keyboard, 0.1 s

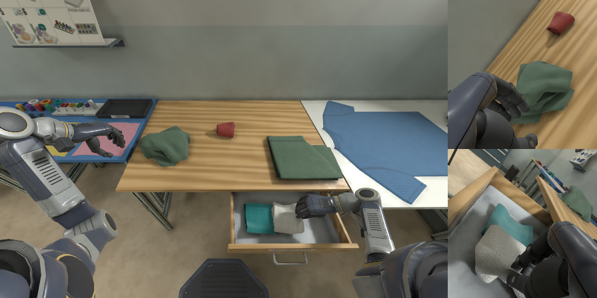R 319 686 229, -37 93 3, -93 -37 8, 2, tips 19 34 125, 21 53 126, 4 49 124, -13 47 122, -28 49 109. L -365 402 350, 4 100 8, -42 9 -90, 30, tips 14 -25 124, 21 -69 125, 4 -69 125, -13 -70 122, -28 -72 109. Base. Head 0 49. Camera 756, 0 75 66, 100 0 0

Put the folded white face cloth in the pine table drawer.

R> d6 f4 l1 x2
